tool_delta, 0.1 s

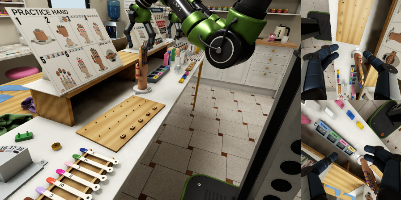R 148 161 1141, 1 100 -1, 43 -1 -91, 60, tips 0 -39 138, 12 38 138, -12 38 138. L -39 141 752, 0 100 0, -92 0 39, 60, tips 0 39 145, 12 -38 147, -12 -38 147. Base. Camera 433, 2 46 89, 100 -4 0

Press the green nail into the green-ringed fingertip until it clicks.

done
